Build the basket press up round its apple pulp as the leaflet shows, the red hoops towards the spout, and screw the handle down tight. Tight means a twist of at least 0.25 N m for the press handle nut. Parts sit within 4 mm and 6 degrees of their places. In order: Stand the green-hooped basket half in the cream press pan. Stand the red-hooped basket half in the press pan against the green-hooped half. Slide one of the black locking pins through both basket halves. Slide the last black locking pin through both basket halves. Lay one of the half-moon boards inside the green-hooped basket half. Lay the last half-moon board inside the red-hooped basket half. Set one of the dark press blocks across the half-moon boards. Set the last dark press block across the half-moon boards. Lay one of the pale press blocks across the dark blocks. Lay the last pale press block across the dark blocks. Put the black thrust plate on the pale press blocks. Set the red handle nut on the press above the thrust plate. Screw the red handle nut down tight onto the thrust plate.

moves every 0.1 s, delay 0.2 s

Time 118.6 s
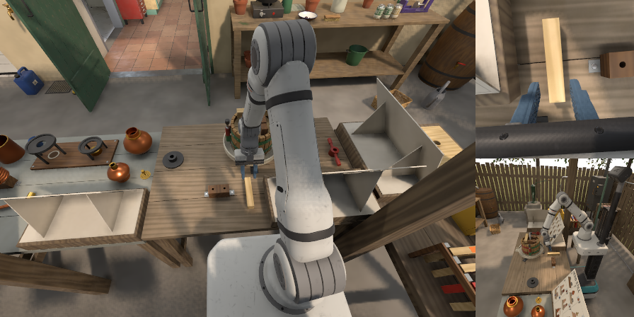C553 R511683363503595469400500492037e519543343 E495553

R501527491
R501526491
R501523492
R500519493
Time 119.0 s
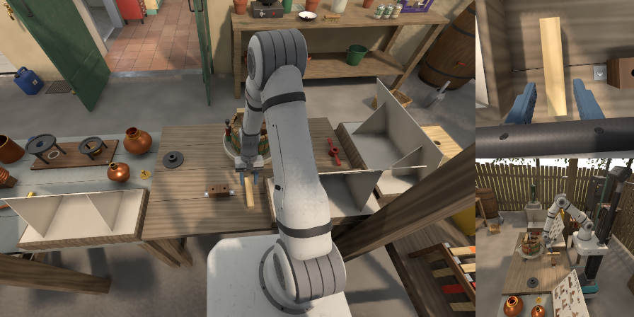C553 R511694360503595468400500492046e517550348 E495553

R500515495
R500510497
hold
hold
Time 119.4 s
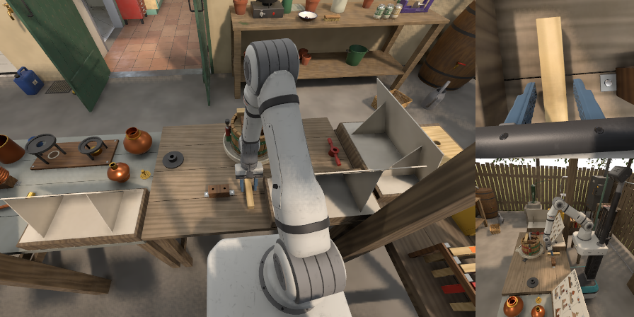C553 R511700358503595468400500492046e516555352 E495553

hold
hold
R500500500500500500460
R500500500500500500460
R500500500500500500460
